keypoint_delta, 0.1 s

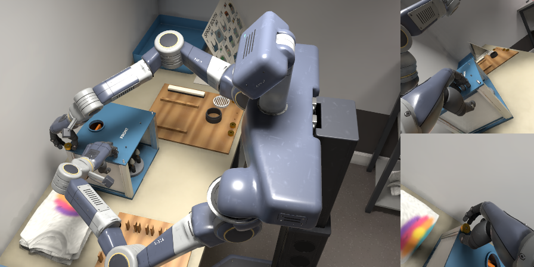R -442 1042 951, 0 100 0, -96 0 28, 31, tips 15 24 124, 24 70 126, 6 69 125, -10 40 66, -21 39 60. L -291 1055 889, 13 91 40, -28 42 -86, 34, tips 15 -22 124, 21 -71 125, 4 -72 125, -12 -72 121, -27 -73 109. Base. Camera 2055, 0 72 69, 100 0 0

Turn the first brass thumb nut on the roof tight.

R500500501484500503515500494t500510500i500493500m500495500r500500500l500500500 L500505501502500501499505494t500500500i500500500m500505500r500500500l500500500 B500500500
